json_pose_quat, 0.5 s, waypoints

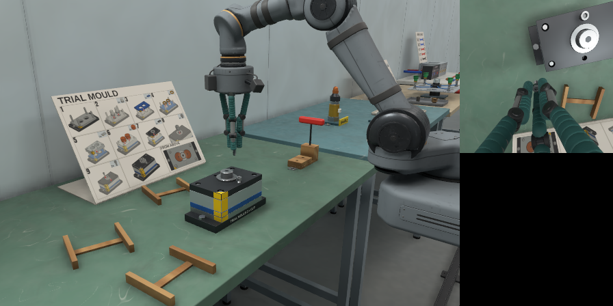R 525 184 142, -1 -1 -100, -51 86 0, 12. Base. Camera -65 922 411, 60 -74 -30, -77 -63 -1
{"arm": {"position": [0.525, 0.184, 0.142], "rotation": [0.005, 0.262, -0.965, 0.002], "gripper": 0.012}, "base": [0.000, 0.000, 0.000]}

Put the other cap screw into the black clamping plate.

{"arm": {"position": [0.507, 0.279, 0.132], "rotation": [0.003, 0.264, -0.965, -0.001], "gripper": 0.008}}
